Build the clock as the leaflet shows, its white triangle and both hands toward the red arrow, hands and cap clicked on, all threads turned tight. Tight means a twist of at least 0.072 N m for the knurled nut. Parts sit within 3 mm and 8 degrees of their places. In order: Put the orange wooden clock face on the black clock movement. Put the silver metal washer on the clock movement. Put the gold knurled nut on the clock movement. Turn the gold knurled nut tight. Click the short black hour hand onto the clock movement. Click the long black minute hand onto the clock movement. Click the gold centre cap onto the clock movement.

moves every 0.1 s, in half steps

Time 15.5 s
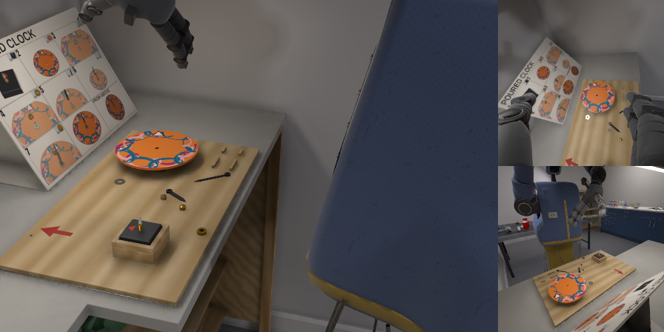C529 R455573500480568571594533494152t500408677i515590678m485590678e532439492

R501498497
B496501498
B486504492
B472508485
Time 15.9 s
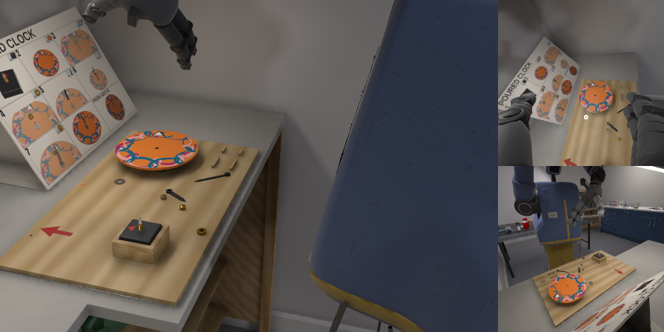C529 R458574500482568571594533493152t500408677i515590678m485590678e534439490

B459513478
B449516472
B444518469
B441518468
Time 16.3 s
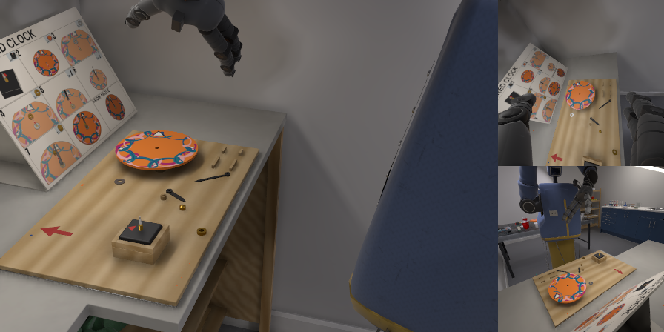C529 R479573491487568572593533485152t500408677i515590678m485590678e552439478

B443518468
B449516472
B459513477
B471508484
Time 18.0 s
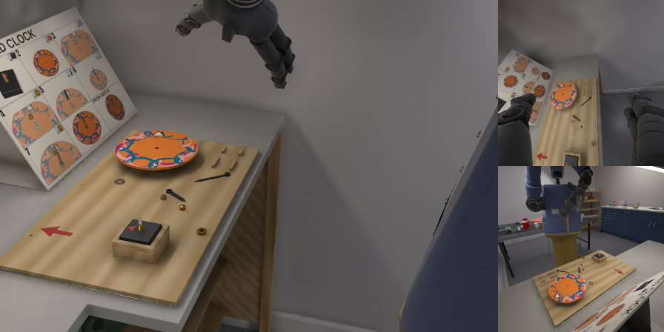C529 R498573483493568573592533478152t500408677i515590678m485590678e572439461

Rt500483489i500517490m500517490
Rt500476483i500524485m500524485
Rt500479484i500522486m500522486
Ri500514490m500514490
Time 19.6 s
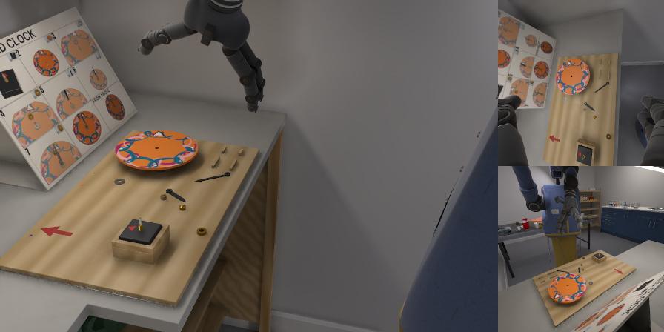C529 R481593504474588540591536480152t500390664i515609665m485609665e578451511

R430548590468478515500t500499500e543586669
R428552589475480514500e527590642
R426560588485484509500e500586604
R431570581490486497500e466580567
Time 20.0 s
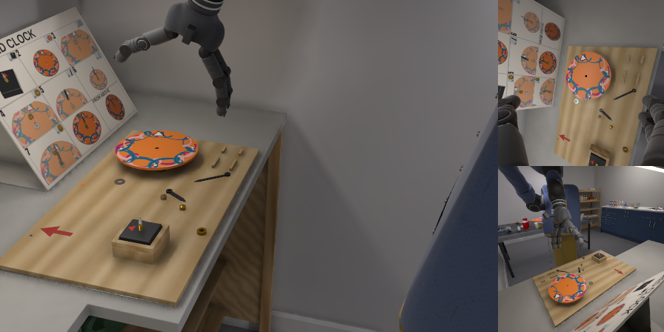C529 R466605523464591519591539486152t500389664i515609665m485609665e582467539

R437580569486488475500e426580532
R449588555482492458500
R466594534480496452500
R481588515484498459500
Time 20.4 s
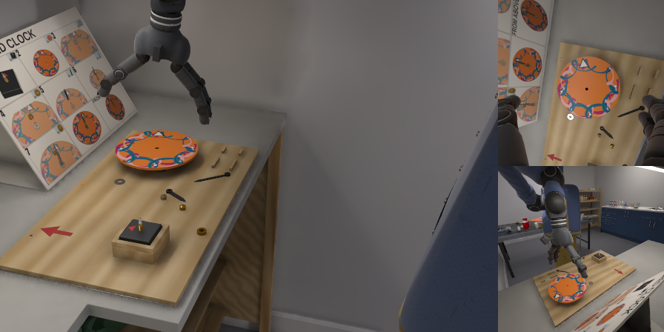C529 R456624535488599506598513488152t500389664i515609665m485609665e563483541

R494576505489500476500e431590513
R499556498494500489500e466584534
R503538498e484566535
R500522497e489542521
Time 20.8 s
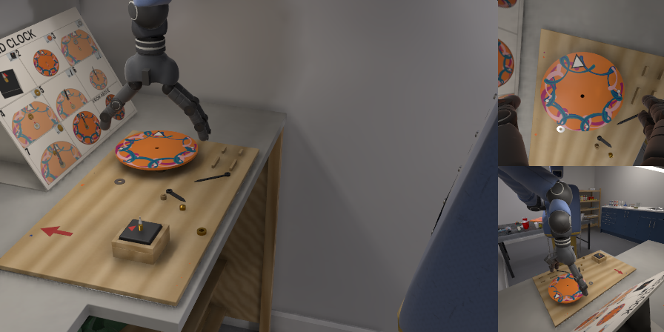C529 R456638536500600499599500488152t500389664i515609665m485609665e555498545

Re494530515
Re495526514
R500498497e498524514
Re498524514
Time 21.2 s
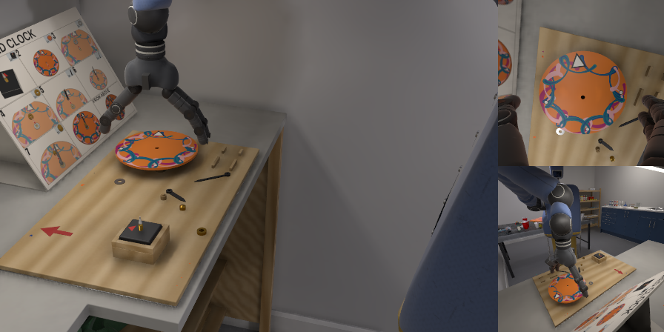C529 R455639536500600500599500488152t500389664i515609665m485609665e555502548

hold
hold
hold
hold
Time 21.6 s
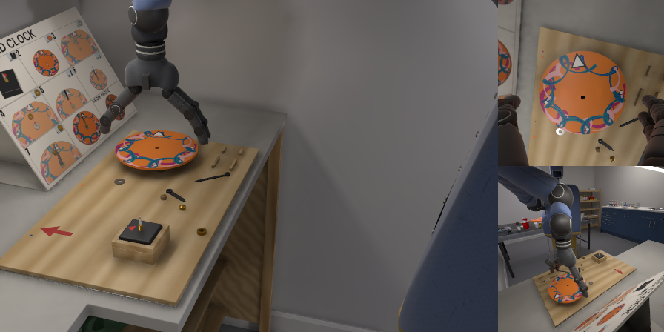C529 R456639536500600500599500488152t500389664i515609665m485609665e555504549

R500498497
hold
R502496496
hold
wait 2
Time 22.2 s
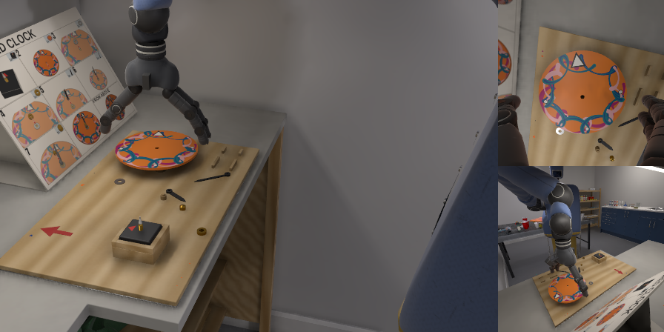C529 R456639535500600500599500488152t500389664i515609665m485609665e555503549

R502508496t500501501e493520508
R506520495502500499500t500504502i500498501m500498501e494534515
R508530497t500503502i500498502m500498502e494546522
R506530498t500503502i500499501m500499501e494542518
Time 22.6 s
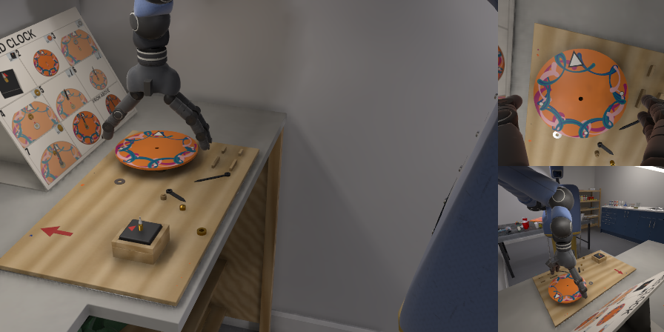C529 R457643535500600500599500488152t500392666i515608666m485608666e555508552

R502522496t500505503i500497502m500497502
R502514496t500500501i500498502m500498502
Rt500501500i500498501m500498501
R500500497t500498499
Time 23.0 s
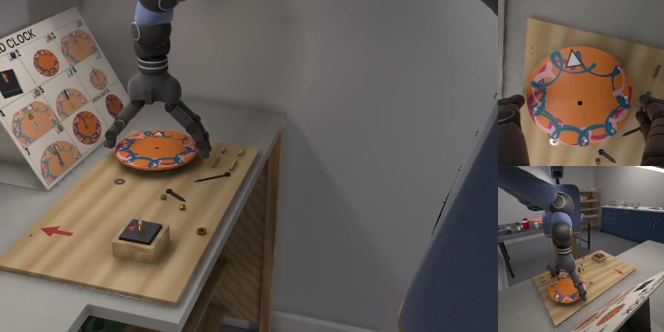C529 R457647535500600500599500488152t500394667i515606668m485606668e554512553

Rt500504503i500496503m500496503
Rt500509506i500490507m500490507
Rt500501501i500499501m500499501
Rt500501501i500499501m500499501
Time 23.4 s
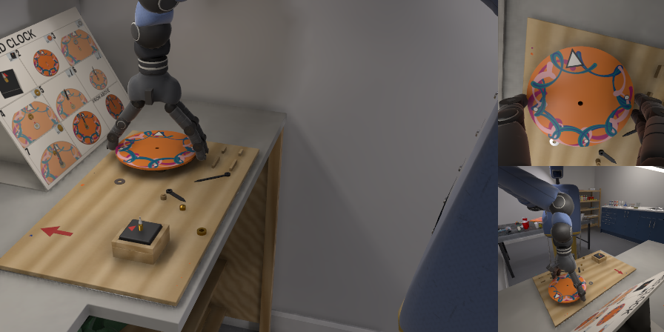C529 R457647535500600500599500488152t500398670i515601672m485601672e554512553

Rt500498499i500496503m500496503
Ri500496503m500496503
Ri500495503m500495503
Rt500504502i500498500m500498500
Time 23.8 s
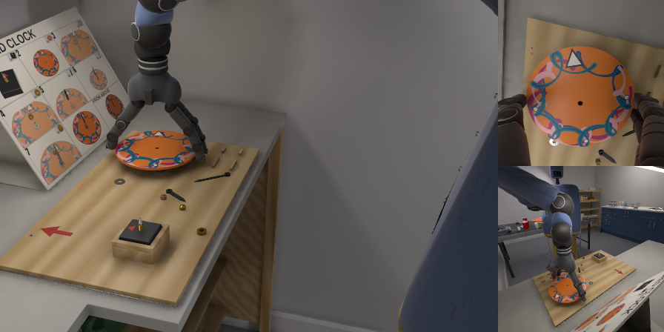C529 R457647535500600500599500488152t500397670i515598674m485598674e554512553

Rt500508504i500496502m500496502
Rt500511506i500494503m500494503
Ri500493503m500493503
Rm500492503
Rt500510505i500492504m500491504
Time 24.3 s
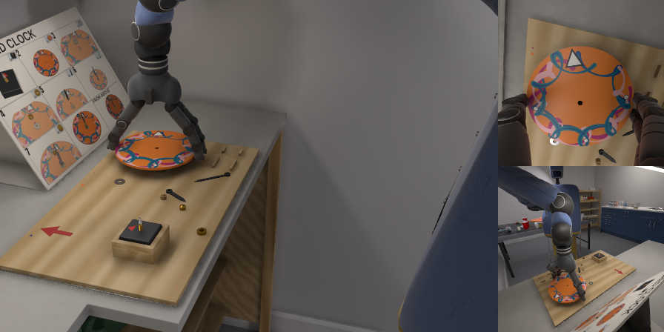C529 R457646535500600500599500488152t500400672i515596675m485596675e554512553

hold
Rt500510504m500492503
R500498497t500509504i500493503m500493503
R501486494t500507503i500495502m500495502
R500472490501496502500i500494502
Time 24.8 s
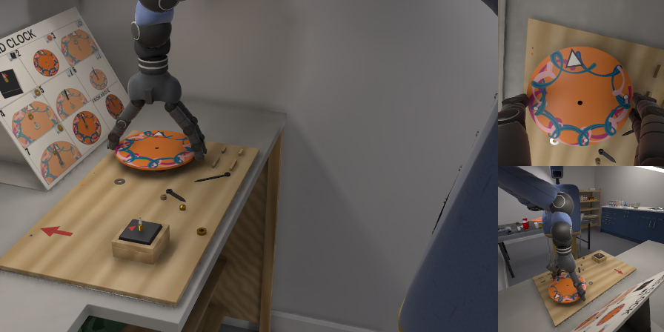C529 R457646535500600500599500488152t500400672i515596675m485596675e555511553

R502466470505488509500
R505466448510478520500m500494503
R507470431515472529500t500508504m500493503
R507472421516468533500t500509504i500493503m500492503
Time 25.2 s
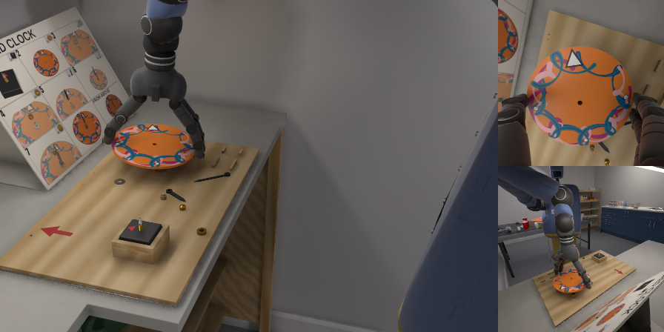C529 R457640526487599506599513503152t500400672i515596675m485596675e560504554

R508474410516462531500
R509472397515458526500t500508504m500493503e509466485
R506470387514454515500
R506472381512452503500
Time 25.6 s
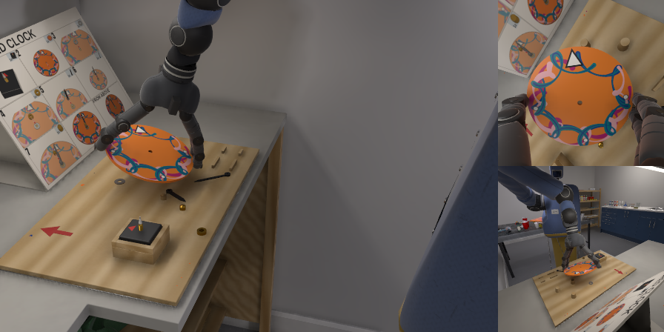C529 R458634506467594510590528534152t500400672i515596675m485596675e562496550

R504474375510450497500
R504476378509450493500i500494503m500494503e463470443
R503478386506452485500t500507503i500495502e457472435
R500482393504454476500t500506503m500495502e450478430
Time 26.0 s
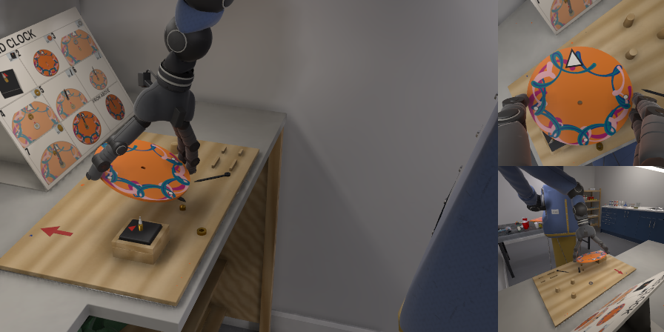C529 R459630481469595506573520565152t500400672i515596675m485596675e553489537

R499486404501460469500t500505502i500496502m500496502
R499492417500464464500t500504502
R499498427499470466500
R499502437499474473500t500500501i500502499m500501499
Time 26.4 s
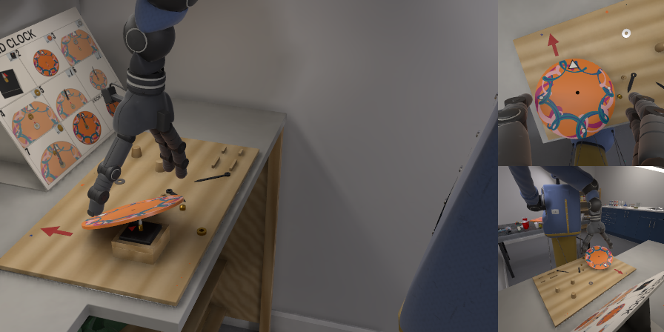C529 R459628463491600501556504583152t500404674i515593677m485593677e542487521

R499512447499478483500
R500514462500484490500
hold
Rm500501500
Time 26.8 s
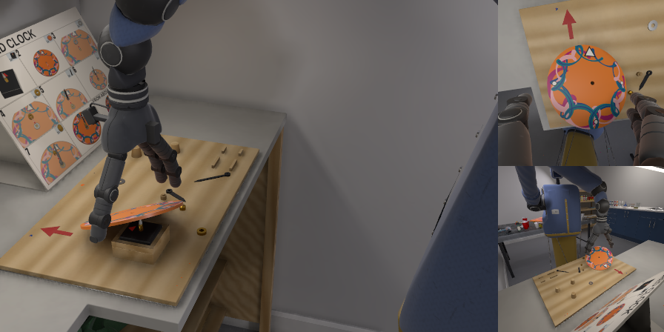C529 R459631455500600501546500589152t500403674i515595675m485595675e536489513

hold
hold
hold
R500498497
R499498498499502498500t500494495i500506496m500506496
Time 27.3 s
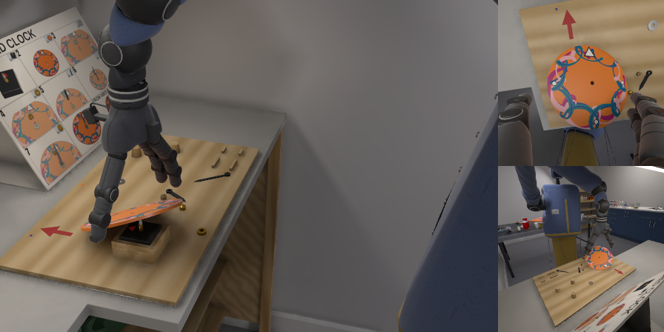C529 R459631456500600500546500589152t500403674i515595675m485596675e536489513

R498500504494508495500t500487489i500514490m500514490
R494504512487514490500
R489508519481522485500
R486508524477528480500
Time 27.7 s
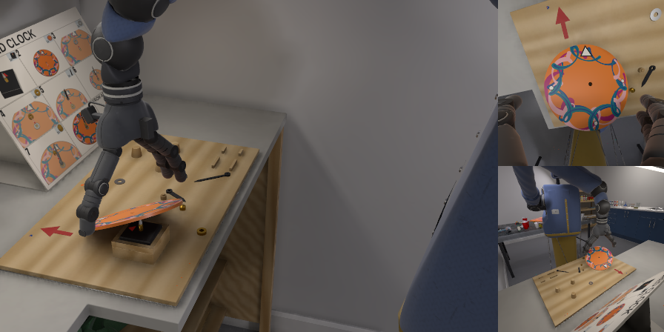C529 R458632458506599491555504584152t500391664i515608666m485608666e536494519

R485510527476532478500
R484510525476530476500
R486510524478528474500
R488508520480526475500t500500501
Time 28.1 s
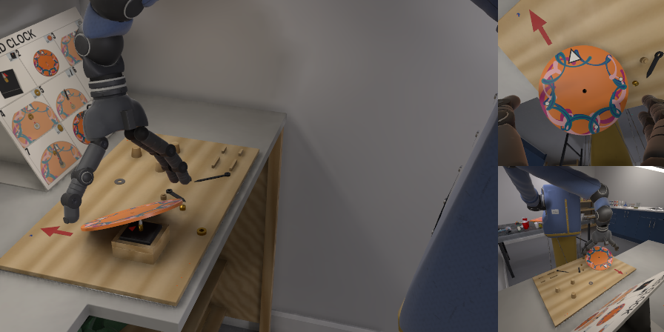C529 R455634463519594472573506569152t500389663i515609665m485609665e535507530

R491508517484522479500
R491504512488516484500
R495502506493510488500
R497500502497504492500
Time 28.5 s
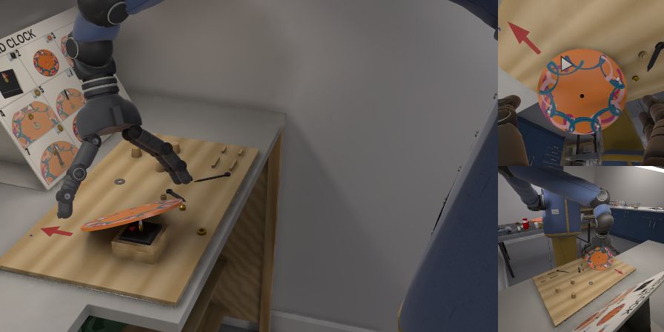C529 R453635466526588460581503558152t500389664i515609665m485610665e533516533

hold
hold
hold
R500500497
hold
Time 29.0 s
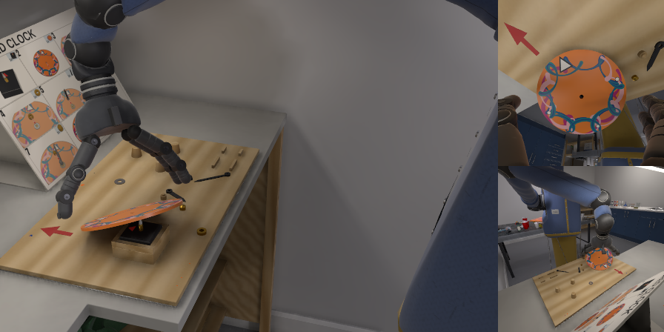C529 R453635466527588460581502558152t500389664i515609665m485610665e533516533

hold
hold
R505508496500502500500t500501500m500499500
R509518493t500504502i500498501m500497502
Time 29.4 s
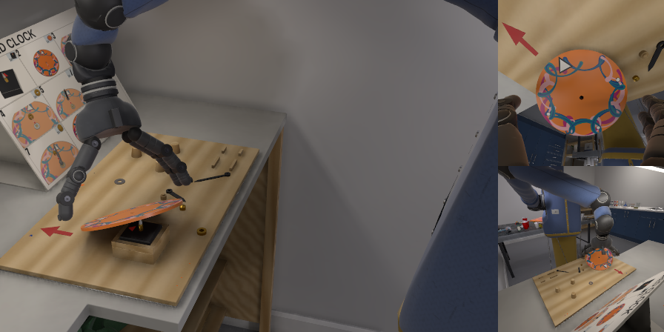C529 R454637466527587459582502557152t500390664i515609665m485609666e533517533

R510524490t500503503i500497503m500497503
R507524487498500501500t500500501i500499501m500499501
R506520488t500504502i500496502m500496502
R504514492t500501500i500498501m500499500
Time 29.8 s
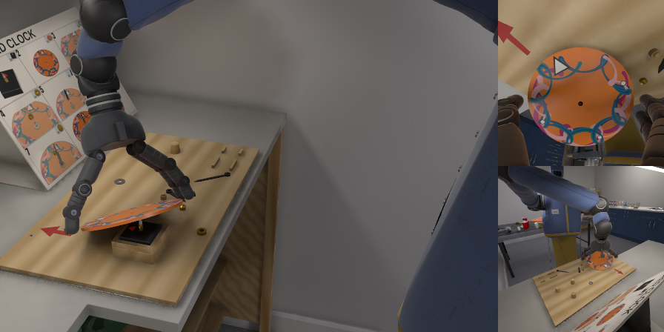C529 R455642464526587459582503557152t500394667i515606668m485605668e533521535

Ri500499501
R502500496m500501500
Rt500500501i500498502m500498502
Rt500509506i500489507m500490507
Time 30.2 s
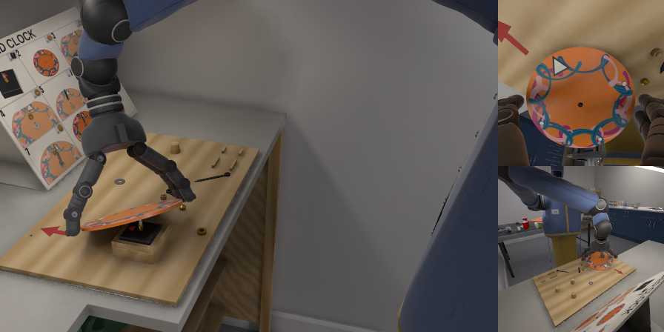C529 R455642464526587459582503557152t500393667i515605669m485605669e533521536

Rt500510507m500490507
Rt500501501i500498501m500499501
Ri500502499m500499501
Rt500501500i500499500m500498500
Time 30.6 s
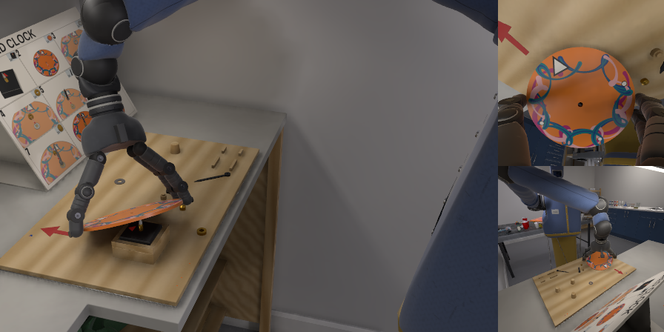C529 R455642464526587459582503557152t500397670i515600672m485599673e533521536

Rt500506503i500495503m500494503
Rt500510505i500492504m500492504
Rt500509504
Rt500508504m500493503
hold
Ri500494503
Rt500508504
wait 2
R500482497
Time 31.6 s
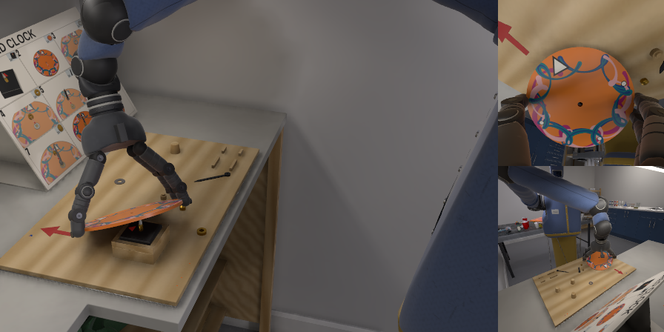C529 R455642464526587459582503557152t500400672i515597674m485596675e533521536

R501464494503500500500
R504446489511498507500
R510438480519494515500
R512448473527492522500
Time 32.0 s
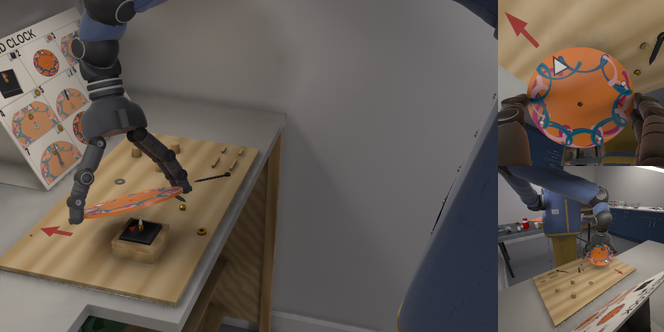C529 R456633463522591465581503559152t500400672i515597674m485596675e536512534

R514468469531490524500
R513486467533490523500
R511496469533490523500e494444444
R510508474529490521500e491456446
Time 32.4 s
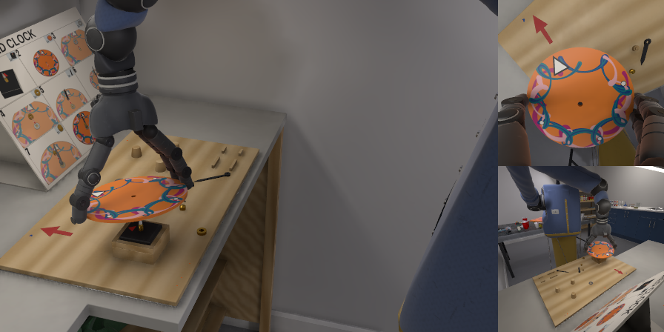C529 R458629457508599488576502565152t500400672i515597674m485596675e536498524

R510514480522492516500
R505516486513496510500
R504516492506498505500
R502510496
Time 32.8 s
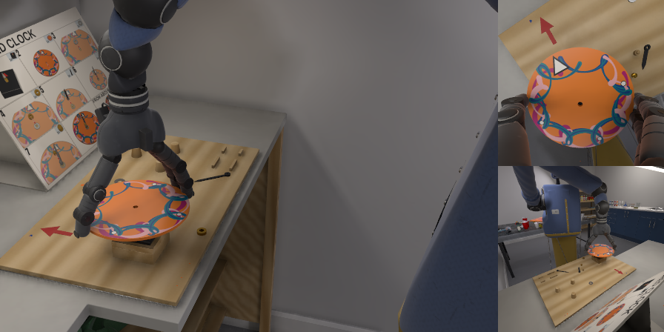C529 R459633455500600499573501568152t500400672i515597674m485596675e534495518

hold
R500498497
hold
hold
R503500498500498500500
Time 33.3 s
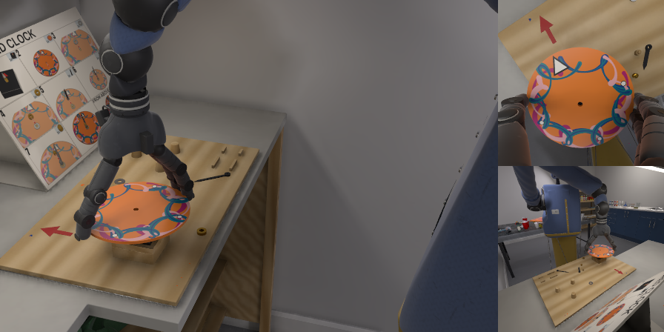C529 R459634455500600500573500568152t500400672i515597674m485596675e534495518

R506502498500494500500
R508504497500492500500
R506504495500494500500
R505506496500496500500
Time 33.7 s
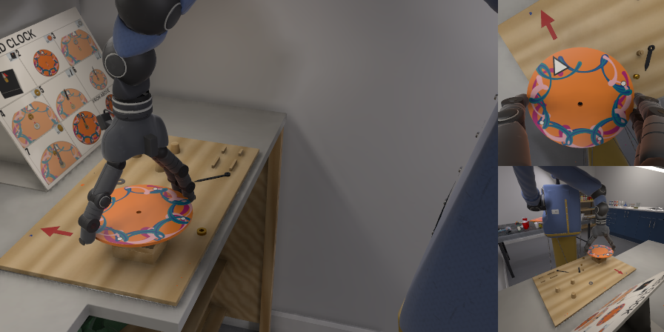C529 R460635454500600499570501572152t500400672i515597674m485596675e534495518

R503508498
R502508499
R500508497
R500508497
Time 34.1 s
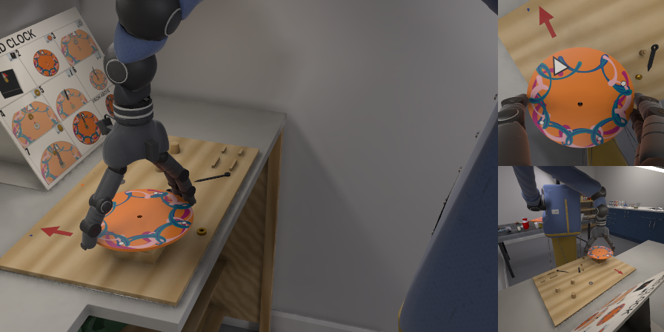C529 R461637454500600499569501572152t500400672i515597674m485596675e533497518

R500508497
R502508499
R502508499
R500508497m500493503
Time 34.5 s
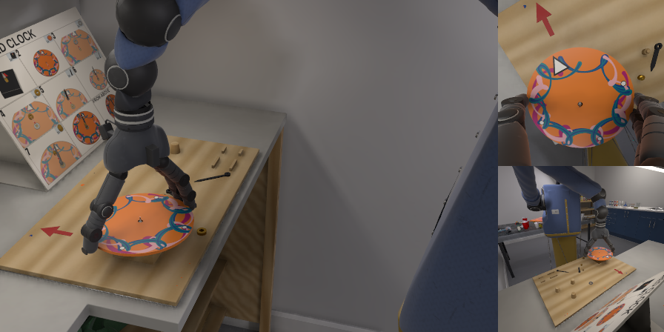C529 R461639454500600499569501572152t500400672i515597674m485596675e532498518

R500506497
R500508497
R500508497
R500508497
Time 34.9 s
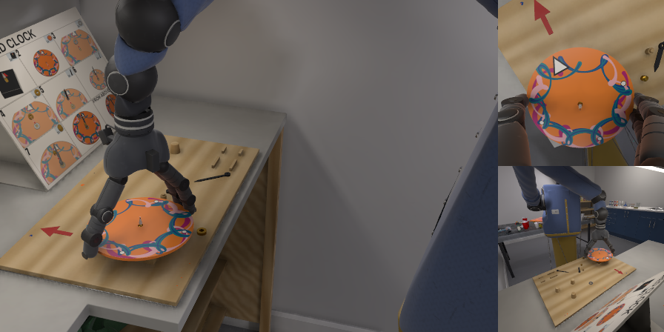C529 R461642454500600499569501572152t500400672i515597674m485596675e531500518

R500508497
R500506497
hold
R502498499
